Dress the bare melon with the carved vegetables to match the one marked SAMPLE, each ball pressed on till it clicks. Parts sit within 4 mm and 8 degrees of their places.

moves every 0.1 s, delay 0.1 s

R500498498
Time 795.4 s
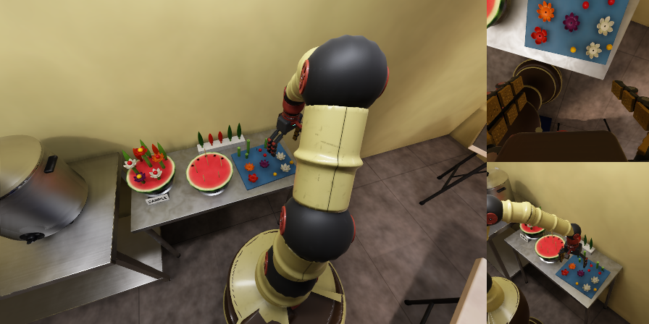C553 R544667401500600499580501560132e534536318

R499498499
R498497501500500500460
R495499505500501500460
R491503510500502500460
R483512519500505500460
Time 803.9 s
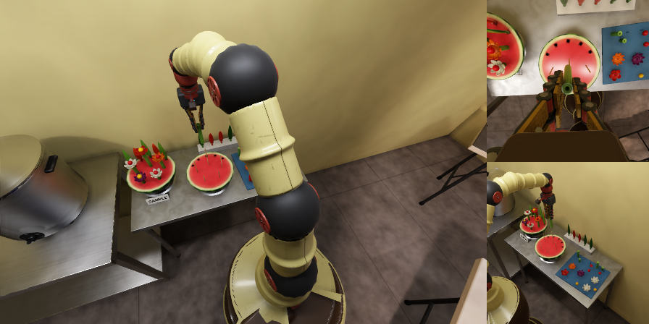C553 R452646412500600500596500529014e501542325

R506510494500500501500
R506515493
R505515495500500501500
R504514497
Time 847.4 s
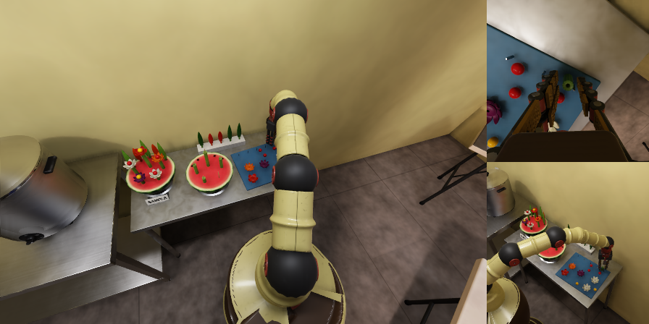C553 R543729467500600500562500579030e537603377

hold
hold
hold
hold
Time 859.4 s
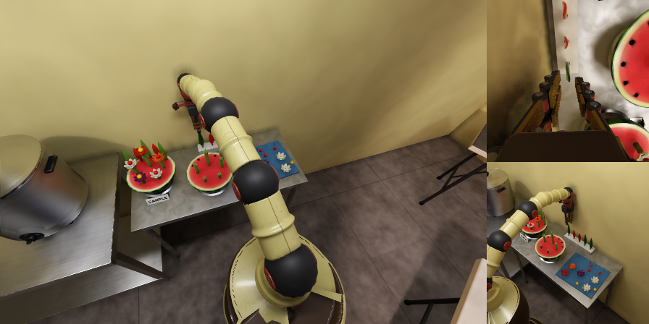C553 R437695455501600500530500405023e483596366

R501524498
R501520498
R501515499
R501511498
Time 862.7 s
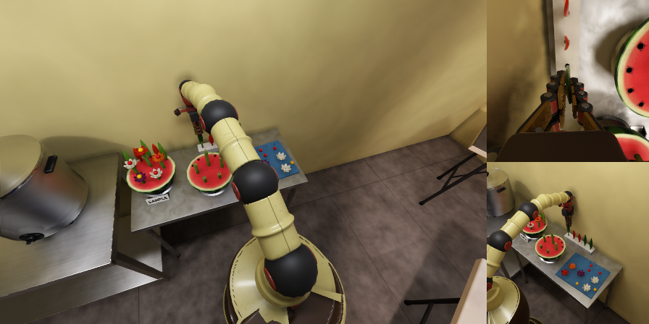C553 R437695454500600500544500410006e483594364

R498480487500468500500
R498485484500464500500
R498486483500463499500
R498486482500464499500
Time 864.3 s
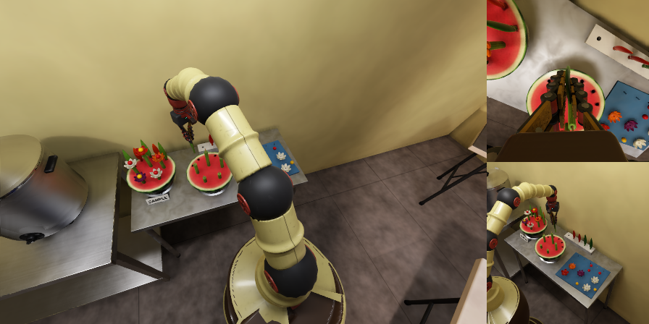C553 R433680424500600501549499587006e485565344

R498495479499464500500
R498496479499464500500
R498498479500464500500
R498499480500464500500
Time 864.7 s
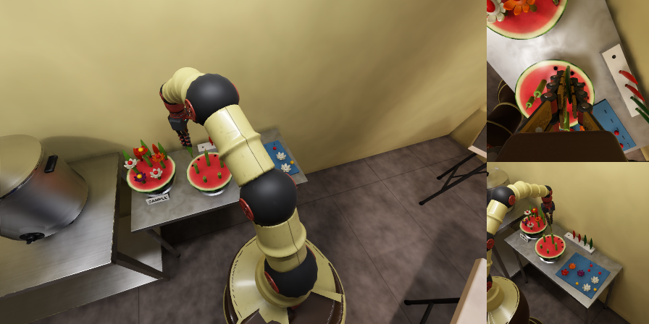C553 R431679415500600500498500600006e485561339

R499500480500467500500
R499502483500478500500
R499503485500489500500
R500502490
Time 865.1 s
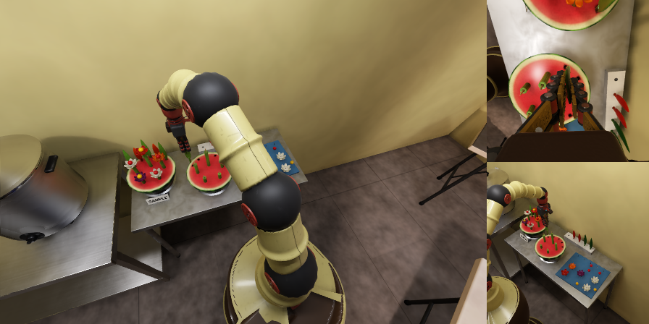C553 R430680409500600500471500596006e485558335

R501501495499499500500
Re495500506
R501499500
hold
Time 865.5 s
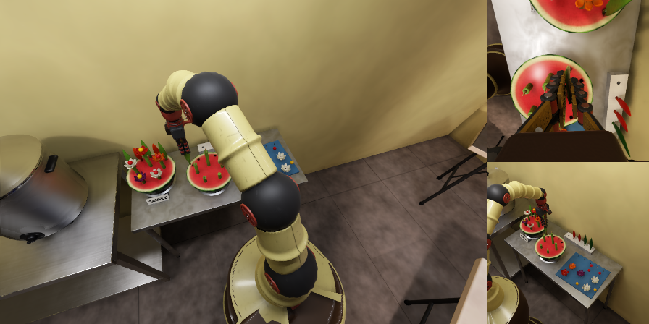C553 R430682408500600499470501595006e484558335

hold
hold
hold
R502498500
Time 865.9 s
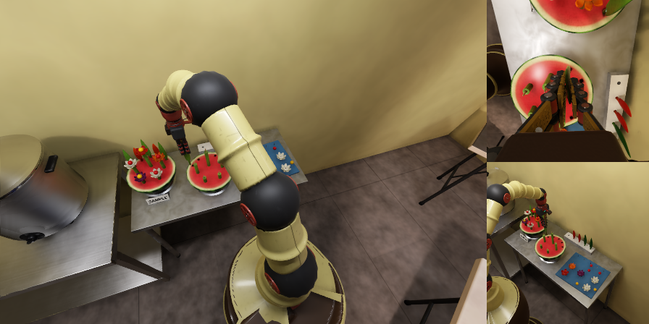C553 R430681408500600499470500595006e484558335

R502498501
hold
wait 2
R506501502
R509504504
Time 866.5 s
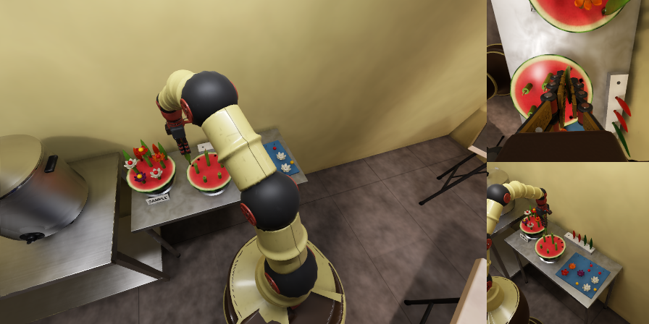C553 R431682408500600500470500595006e485558336

R508507504499500500500
R505508502
R502508500
R501509499
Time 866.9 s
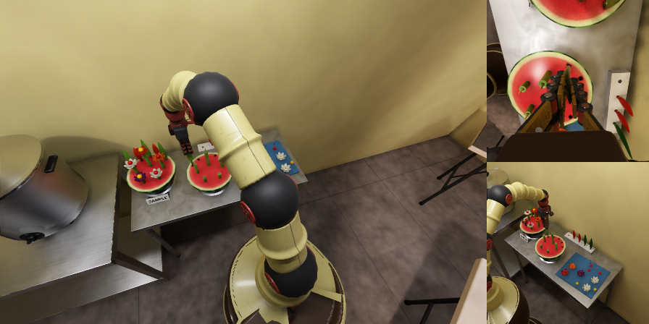C553 R432685410500600498470501595006e485560338

R501511499
R502514499
R502512500
R502508500
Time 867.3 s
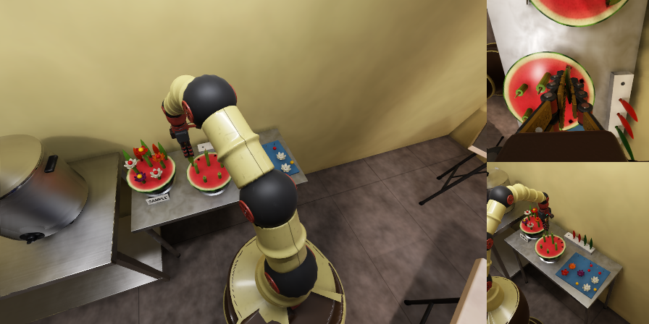C553 R433691410500600499470501595006e483563340

R501503499
hold
hold
hold
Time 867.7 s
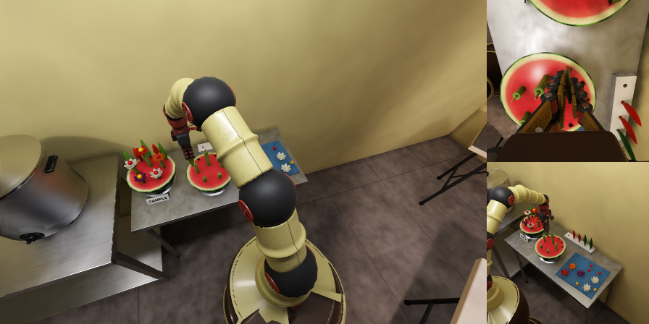C553 R433693409500600499470501595006e483563340

R501498500500500500510
R502498500500500500507
hold
hold
hold
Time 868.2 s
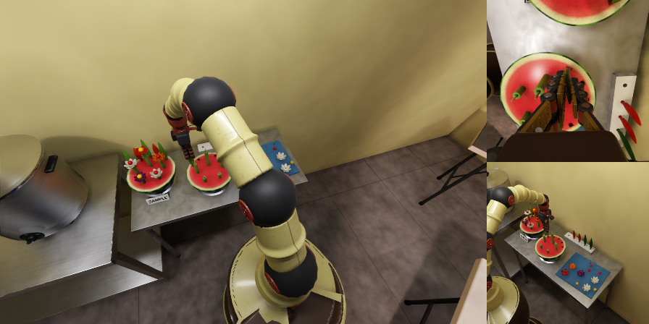C553 R433693409500600499470501595015e483563340

hold
R501499500500500500509
hold
hold
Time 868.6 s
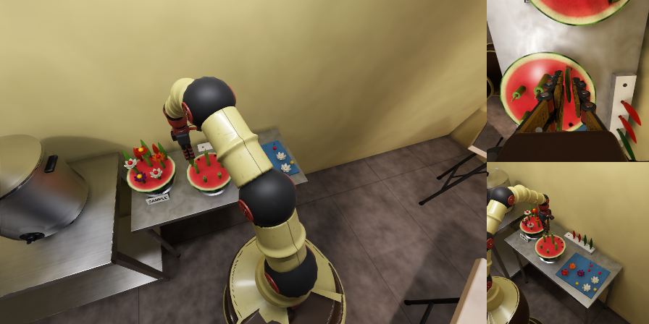C553 R433693410500600499470501595014e483563340

R501498499
hold
hold
hold
hold
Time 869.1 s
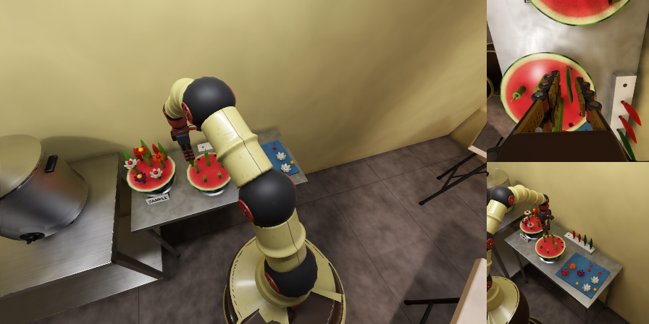C553 R433693409500600499470501595024e483563340

R501496500
R501493500
R501486500
R502477499
R502464499
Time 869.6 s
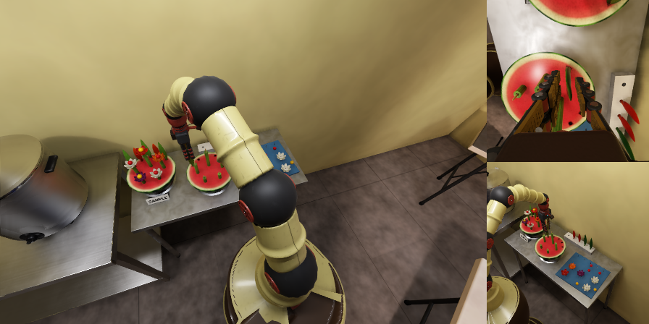C553 R433688409500600499470501595024e484561338

R502457500
R503462504
R505474510
R510491524
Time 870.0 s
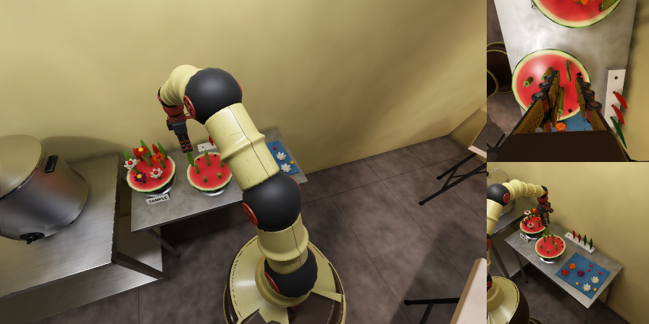C553 R433673411500600499470501595024e487556336

R515504537500500500500
R518513543
R519517544
R519520542
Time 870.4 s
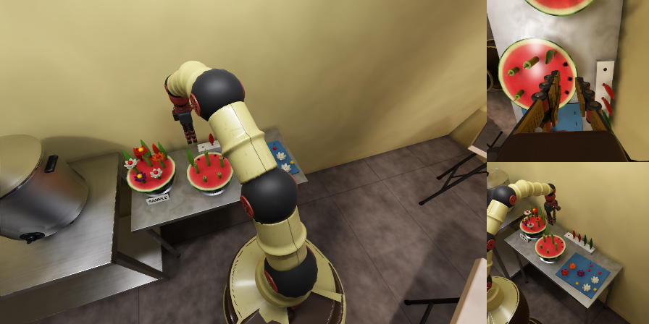C553 R440677428500600498470502595024e488565346

R518522542
R518524541502500500500
R517525541
R516525539
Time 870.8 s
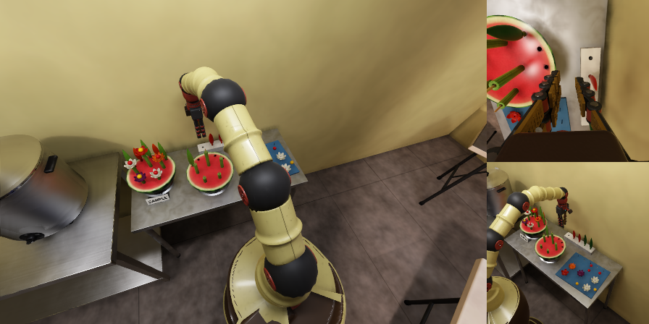C553 R447688447500600499470502595024e489579359

R515525536
R512518527
R507511516
R503503507
